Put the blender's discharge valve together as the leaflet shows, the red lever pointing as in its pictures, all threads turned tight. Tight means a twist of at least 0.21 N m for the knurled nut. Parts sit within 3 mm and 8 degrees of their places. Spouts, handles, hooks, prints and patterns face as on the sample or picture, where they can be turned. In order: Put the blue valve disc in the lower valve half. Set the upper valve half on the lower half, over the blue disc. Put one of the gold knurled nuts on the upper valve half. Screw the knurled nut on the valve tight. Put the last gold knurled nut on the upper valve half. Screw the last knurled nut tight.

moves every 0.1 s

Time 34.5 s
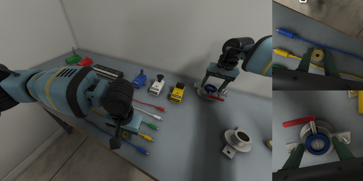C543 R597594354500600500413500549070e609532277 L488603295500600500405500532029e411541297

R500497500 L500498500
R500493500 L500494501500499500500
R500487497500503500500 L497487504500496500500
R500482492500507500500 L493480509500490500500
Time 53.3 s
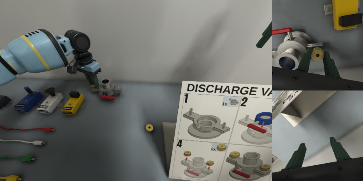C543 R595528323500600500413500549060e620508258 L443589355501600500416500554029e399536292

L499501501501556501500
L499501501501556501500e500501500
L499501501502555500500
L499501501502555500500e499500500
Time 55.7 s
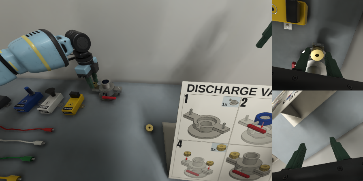C543 R595529323500600500413500549060e620508258 L443589356500600501505499600037e399537292

L500501500499449499500
L500499501499449499500e500498500
L500499500499449500500
L500499499499449500500
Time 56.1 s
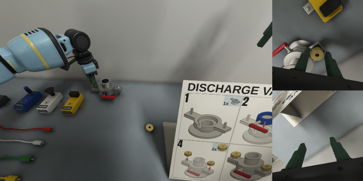C543 R595528323500600500413500549060e620508258 L443588355500600501436500577037e399536292

L500499500499449500500
L500500500499449500500e500497499
L500500500499449499500
L500500500499449499500
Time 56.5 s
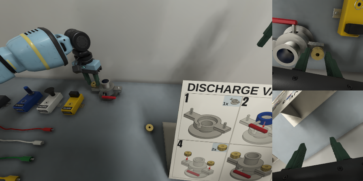C543 R595528323500600500413500549060e620507258 L443588355501600500401501512037e399535292

L500500500499449500500e500497499
L500500500499449500500
L500499500500449500500
L500500500499449500500
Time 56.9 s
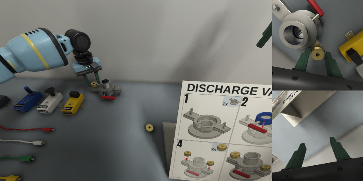C543 R595528323500600500413500549060e620508258 L443588355500600501420500441037e399535292

L500499500499449499500e500496500
L500500500499449499500
L500499500500449500500
L500500500499453500500
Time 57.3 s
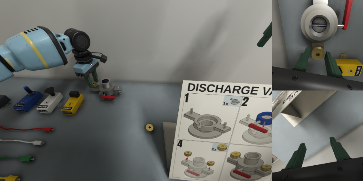C543 R595528323500600500413500549060e620508258 L443588355500600501481501402037e399534292

L500500500499459500500
L500500500500471500500
L500500500500486500500
hold
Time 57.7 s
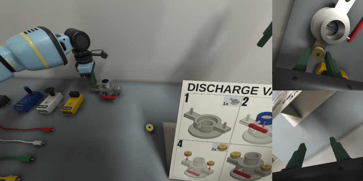C543 R595528323500600500413500549060e620508258 L443588355500600500516500401037e399535292

hold
L500500500500500500482
hold
L500500500
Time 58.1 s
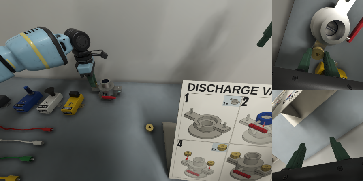C543 R595528323500600500413500549060e620508258 L443588355500600500516500401029e399535292

hold
L500500500500508500500e500495499
L500500500501522500500
L500500500501535500500
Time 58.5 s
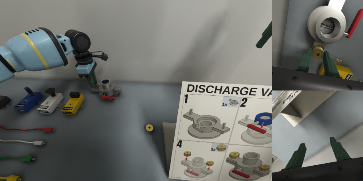C543 R595529323500600500413500549060e620508258 L443589355500600500495500400029e399534292

L500500500501545500500
L500500500501550500500
L500500500501551500500e499499499
L500500500502551500500
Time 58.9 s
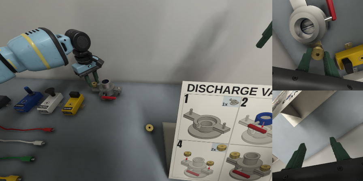C543 R595528323500600500413500549060e620508258 L443588355500600500430500429029e399535292

L500500500502551500500
L500500500501551500500
L500500500501551500500e499501500
L500500500501551500500
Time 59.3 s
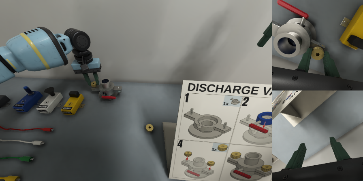C543 R595527323500600500413500549060e620507258 L443587355500600501400500496029e399535292

L500500500501551500500
L500500500501551500500e499499499
L499500500501551500500
L499500500501551501500
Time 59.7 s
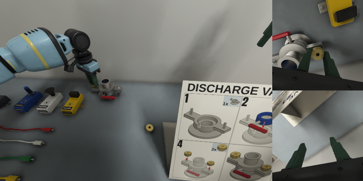C543 R595528323500600500413500549060e620507258 L443588355501600500424500565029e399536292

L499500500501551501500
L499500500501551501500e500498500
L499500500502551501500
L499500500502551500500
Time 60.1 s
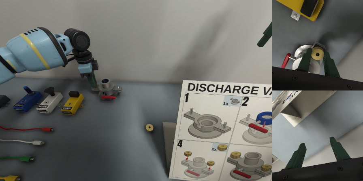C543 R595528323500600500413500549060e620507258 L443588355501600500489500599029e399536292

L499500500501551500500
L499500500502551501500e500500501
L499500500502551501500
L499500500502547500500
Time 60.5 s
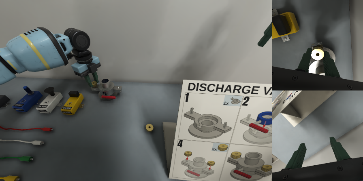C543 R595527323500600500413500549060e619507258 L443587355500600500560500580029e399536292

L499500500501541500500e499498499
L499500500501529500500
L499500501501514500500
hold
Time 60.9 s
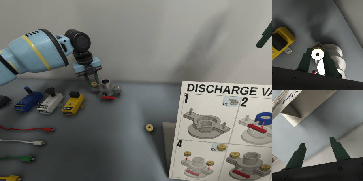C543 R595529323500600500413500549060e620508258 L443588355500600500583500555029e399537292

hold
L499500500501500500510
L499500500501500500508
hold
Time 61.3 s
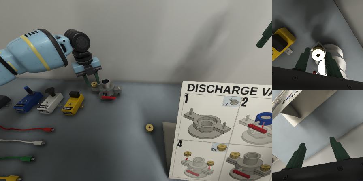C543 R595528323500600500413500549060e620508258 L443589355500600501584499555037e399537292

L501500501
L501500501500497500500
L501500500500485500500
L500500500499471500500
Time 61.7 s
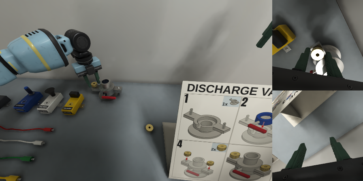C543 R595528323500600500413500549060e620508258 L443588355500600501574499567037e399537292

L500500500499460499500
L500500500499453499500e499497499
L500500500499450500500
L500500500499449500500
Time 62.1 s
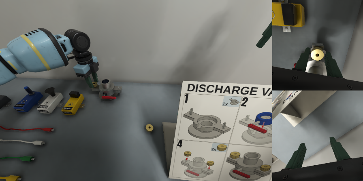C543 R595528323500600500413500549060e620508258 L443588356500600501515499599037e399537292

L500500499499449500500
L500500500499449500500e500499500
L500500500500449500500
L500500500500449499500e500498501
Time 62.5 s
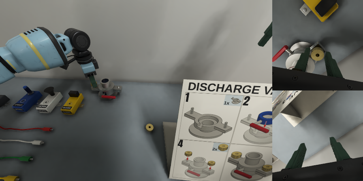C543 R595527323500600500413500549060e619507258 L443587355500600501443499582037e399536292

L500499500499449499500
L500501500499449499500
L500501500499449500500e500498499
L500500500499449500500
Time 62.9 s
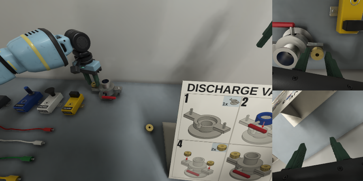C543 R595528323500600500413500549060e620508258 L443589356500600501402500521037e399537292

L500499500499449499500
L500501499499449499500e500500501
L500500500499449500500
L500500500499449500500e501497500
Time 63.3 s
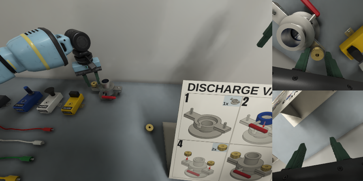C543 R595528323500600500413500549060e620508258 L443588355500600500414500448037e399536292

L500499501500449500500
L500500500499449499500
L500501499499449499500e499499500
L500500500499450500500
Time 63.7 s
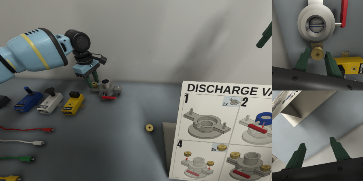C543 R595528323500600500413500549060e620507258 L443588355500600500473500404037e399534292

L500500500499456500500
L501499500500464499500
L499500500500478500500
hold
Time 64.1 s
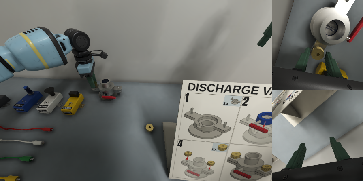C543 R595527323500600500413500549060e620507258 L443588355500600500516500401037e399535292

hold
L501500500500500500482
hold
hold
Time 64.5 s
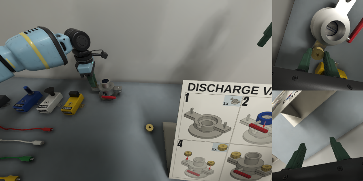C543 R595528323500600500413500549060e620507258 L443588355500600500516500401029e399535292

hold
L500500500500503500500
L500500500500515500500e500496499
L500500500501529500500
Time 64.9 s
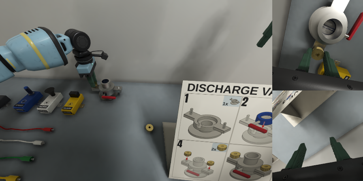C543 R595528323500600500413500549060e620508258 L443589355500600500502500400028e399535292

L500501500501540500500
L500501500501547500500
L500501500501551500500
L500501500501551500500e499498499
